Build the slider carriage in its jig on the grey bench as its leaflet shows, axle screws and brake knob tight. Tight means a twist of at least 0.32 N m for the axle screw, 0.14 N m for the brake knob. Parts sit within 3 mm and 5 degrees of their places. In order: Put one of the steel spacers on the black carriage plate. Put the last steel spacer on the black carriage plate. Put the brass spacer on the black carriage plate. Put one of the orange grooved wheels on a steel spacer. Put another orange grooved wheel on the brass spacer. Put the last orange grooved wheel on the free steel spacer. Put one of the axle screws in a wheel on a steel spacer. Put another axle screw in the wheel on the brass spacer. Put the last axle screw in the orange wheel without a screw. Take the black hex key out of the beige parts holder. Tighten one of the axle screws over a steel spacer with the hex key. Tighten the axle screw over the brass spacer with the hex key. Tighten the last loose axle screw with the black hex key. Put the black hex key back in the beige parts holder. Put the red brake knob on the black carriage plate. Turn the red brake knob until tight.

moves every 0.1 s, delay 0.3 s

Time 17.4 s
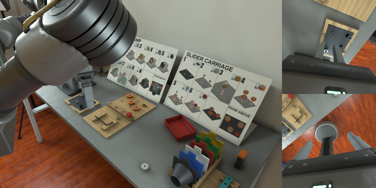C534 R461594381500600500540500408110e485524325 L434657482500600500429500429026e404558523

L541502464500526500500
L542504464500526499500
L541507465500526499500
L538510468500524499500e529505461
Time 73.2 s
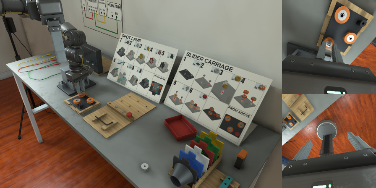C534 R450557377500600500540500408110e474487320 L419662494501600500443500418020e377560525

L551495471
L551499471e549500464
L551502471
L551505471
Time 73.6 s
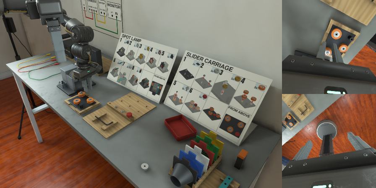C534 R450557377500600500540500408110e474487320 L434656486501600499443500418020e391559519

L547510473
L541514477
L529516483
L516515491
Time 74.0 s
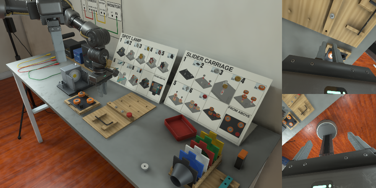C534 R449557377500600500540500408110e474486320 L456657474500600499443500418020e410560503

L506511497
L501506500
hold
hold
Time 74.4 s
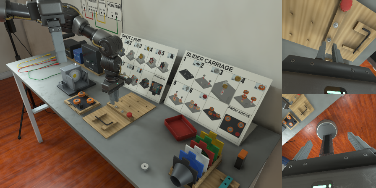C534 R450557377500600500540500408110e474486320 L469663467500600500443500418020e420564489

hold
L501504499500510500500
L502508499500518500500
L502509499500515500500
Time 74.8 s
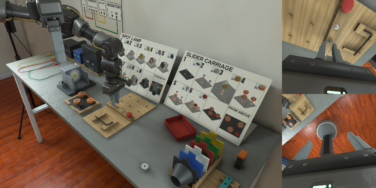C534 R450557377500600500540500408110e474486320 L469664467500600500443500418020e420565489

L501508500501506500500
L500505500
L499503499500500500480
L500501500
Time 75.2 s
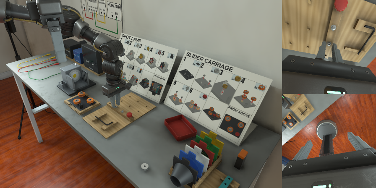C534 R450557377500600500540500408110e474486320 L470667466500600499430500429020e421566487

hold
hold
hold
hold
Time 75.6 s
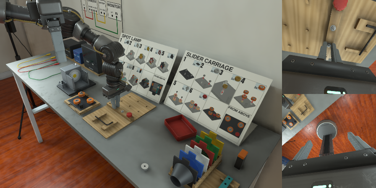C534 R450557377500600500540500408110e474486320 L469668466500600500429500430009e421567486

L500493500
L498485500
L493473502500496500500e497479516
L484466504500492500500e491477525
L470470506500486500500
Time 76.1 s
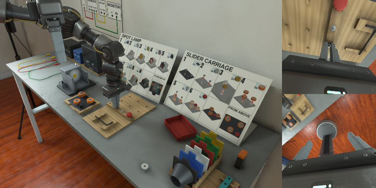C534 R450557377500600500540500408110e474486320 L470667466500600500429500430009e421566486

L457480509500482501500
L450489511499480501500
L450494511499480501500
L449499511500480501500e467501531
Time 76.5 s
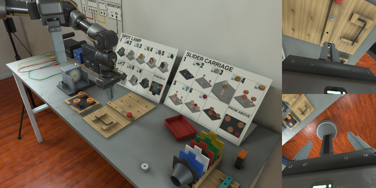C534 R450557377500600500540500408110e474486320 L461655468501600501440501420009e417559496

L449501511500480500500e470494527
L449505510500479500500e469497525
L450508510499480501500e467503523
L456513509499482501500
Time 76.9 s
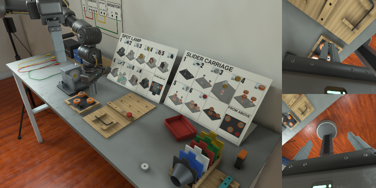C534 R450557377500600500540500408110e474487320 L440653472500600500464500407009e403559510

L464515508500485500500
L478515505500489500500
L489513502500494501500
L497508501
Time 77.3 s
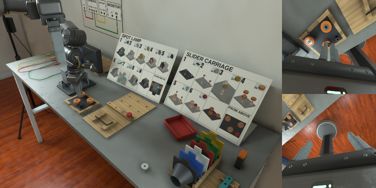C534 R449557377500600500540500408110e474487320 L421657476500600500491500400009e390560519

L500503500500499500500
hold
hold
L500500500
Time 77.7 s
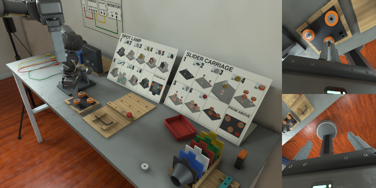C534 R450557377500600500540500408110e474487320 L417661477500600500499500400009e385564521

hold
hold
L500501500
L500503500
L499505500
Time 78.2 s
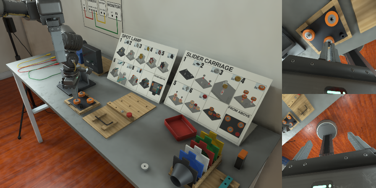C534 R449557377500600500540500408110e474487320 L417661477500600500500500400009e385564521

L499505500
L500506500
L500506500
hold
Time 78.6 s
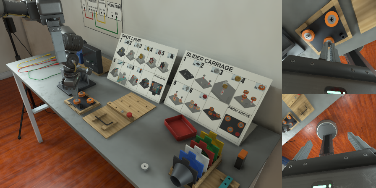C534 R450557377500600500540500408110e474487320 L417662477500600500500500400009e385564521

L500501500500503500500
L500501500500518500500
L500501500500534500500
L500501500500542500500e505494499
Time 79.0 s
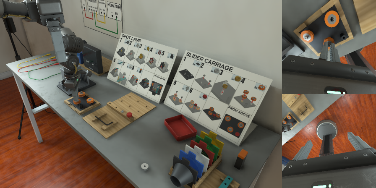C534 R450557377500600500540500408110e474487320 L417664477500600500500500400009e385566521

L500501500500544500500
L500501500500544500500
L500501500500542500500
L500501500500527500500
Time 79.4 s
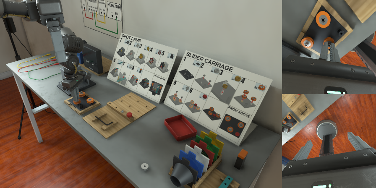C534 R449557377500600500540500408110e474487320 L417664477500600500462500408009e386564520

L500501500500511500500
hold
hold
L500501500500500500515
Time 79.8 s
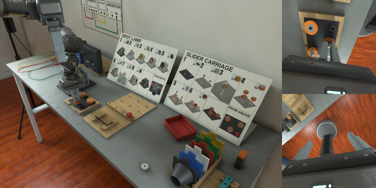C534 R449557377500600500540500408110e474487320 L417664477500600500420500440009e387563520

L500501500500500500511
hold
hold
L500499500
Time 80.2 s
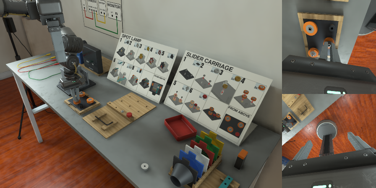C534 R449557377500600500540500408110e474487320 L417664477500600500419500442013e387563520

L500493499
L504486498500499500500e505489500
L519481494500497500500e517485494
L535482488500495500500
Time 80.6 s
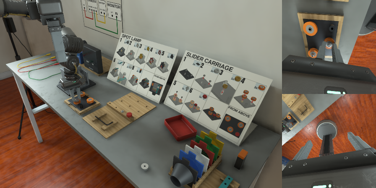C534 R450557377500600500540500408110e474487320 L417664477500600500419500442020e387563520

L547486484500494500500
L551491483500493500500
L551495483500493500500
L551498483500493500500
